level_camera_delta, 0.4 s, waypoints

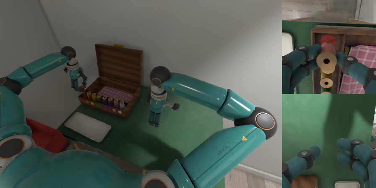R 58 517 391, 0 100 0, -38 0 -93, 24, tips 0 -21 146, 12 20 146, -12 20 147. L -387 566 685, 0 100 0, 38 0 92, 18, tips 0 17 145, 12 -18 146, -12 -18 147. Base. Camera 1479, -2 68 74, 100 3 0

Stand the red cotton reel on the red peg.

R500500500500500500499t500500500i500500500m500500500 L499507501500500500486t500489496i500511496m500511496 B500500500
